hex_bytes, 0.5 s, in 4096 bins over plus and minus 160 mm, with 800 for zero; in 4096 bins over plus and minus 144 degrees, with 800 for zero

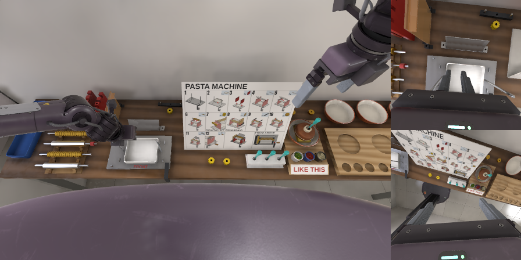R 277 331 258, 0 100 0, 94 0 34, 110. L -259 657 306, 0 95 31, 100 0 -1, 23. Base. Head 0 63. Camera 769, 0 89 45, 100 0 0

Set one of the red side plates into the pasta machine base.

8027FD7FF800800800000B5535872D7FE848801C9F800800800800800
